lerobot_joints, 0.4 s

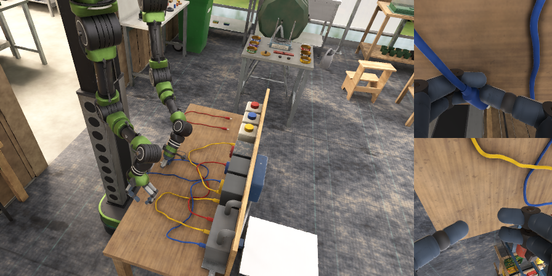R joints 36 -15 113 -28 -109 -36, 301 -454 939, 26 -28 -92, 96 3 26, 30, tips 0 -24 130, 12 23 131, -12 24 131. L joints -49 4 74 43 -65 122, 274 -143 836, -25 2 -97, -14 -99 1, 0, tips 0 5 123, 12 -5 129, -12 -16 134. Torso joints 784. Base. Camera 650 -1029 1895, -14 73 -67, 96 26 8
{"right_j1.pos": 36.1, "right_j2.pos": -15.0, "right_j3.pos": 113.0, "right_j4.pos": -27.5, "right_j5.pos": -108.6, "right_j6.pos": -36.1, "right_grip.pos": 24, "right_thumb_x.pos": 0.0, "right_thumb_y.pos": -23.9, "right_thumb_z.pos": 129.7, "right_index_x.pos": 11.5, "right_index_y.pos": 23.3, "right_index_z.pos": 130.6, "right_middle_x.pos": -11.5, "right_middle_y.pos": 23.6, "right_middle_z.pos": 130.9, "left_j1.pos": -49.1, "left_j2.pos": 4.5, "left_j3.pos": 74.2, "left_j4.pos": 43.0, "left_j5.pos": -65.1, "left_j6.pos": 122.2, "left_grip.pos": 0, "left_thumb_x.pos": 0.0, "left_thumb_y.pos": 4.6, "left_thumb_z.pos": 122.6, "left_index_x.pos": 11.5, "left_index_y.pos": -5.5, "left_index_z.pos": 128.7, "left_middle_x.pos": -11.5, "left_middle_y.pos": -15.7, "left_middle_z.pos": 133.7, "t1.pos": 784.1, "forward.pos": 0.0, "left.pos": 0.0, "turn_left.pos": 0.0}

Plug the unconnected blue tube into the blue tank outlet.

{"right_j1.pos": 36.1, "right_j2.pos": -15.1, "right_j3.pos": 113.0, "right_j4.pos": -27.5, "right_j5.pos": -108.6, "right_j6.pos": -36.1, "right_grip.pos": 24, "right_thumb_x.pos": 0.0, "right_thumb_y.pos": -23.8, "right_thumb_z.pos": 129.7, "right_index_x.pos": 11.5, "right_index_y.pos": 23.4, "right_index_z.pos": 131.0, "right_middle_x.pos": -11.5, "right_middle_y.pos": 24.1, "right_middle_z.pos": 130.6, "left_j1.pos": -46.4, "left_j2.pos": 7.3, "left_j3.pos": 69.0, "left_j4.pos": 43.4, "left_j5.pos": -65.8, "left_j6.pos": 118.3, "left_grip.pos": 0, "left_thumb_x.pos": 0.0, "left_thumb_y.pos": -2.9, "left_thumb_z.pos": 119.7, "left_index_x.pos": 11.5, "left_index_y.pos": 1.8, "left_index_z.pos": 123.4, "left_middle_x.pos": -11.5, "left_middle_y.pos": 3.5, "left_middle_z.pos": 122.4, "t1.pos": 784.1, "forward.pos": 0.0, "left.pos": 0.0, "turn_left.pos": 0.0}
